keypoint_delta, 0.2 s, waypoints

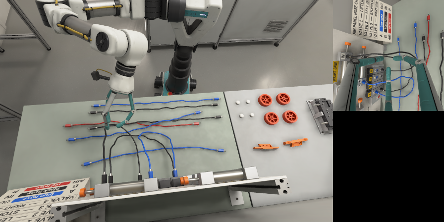R -161 639 202, -29 75 -59, 36 66 66, 34, tips 0 -23 199, 20 11 200, -20 12 199. Base. Camera 904, 6 93 37, 100 -6 0

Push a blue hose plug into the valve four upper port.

R458512504477519532498515535t500500500i500500500m500500500 B500500500
